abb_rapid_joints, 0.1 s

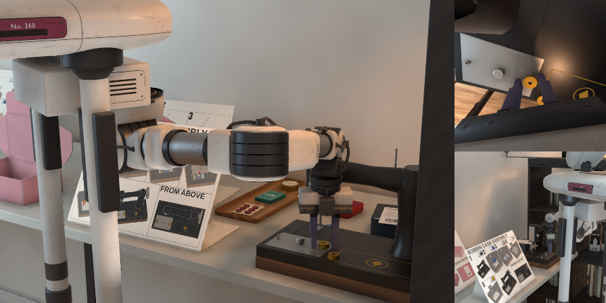R joints 84 99 -97 123 93 -79 -18, 612 -159 924, 0 0 -100, 84 -55 0, 32. Torso joints 681. Base. Camera -306 -1258 1505, 50 82 -26, 85 -52 0
MoveAbsJ [84.0,98.8,-97.0,123.2,93.4,-79.4,-18.3], vmax, fine, tool0;
g_MoveTo 31.7;
Set_torso [680.7];
Set_base [0.0,0.0,0.0];

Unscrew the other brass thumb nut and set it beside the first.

MoveAbsJ [84.0,99.4,-97.4,123.3,93.8,-78.6,11.6], vmax, fine, tool0;
Set_base [-0.1,0.0,0.0];
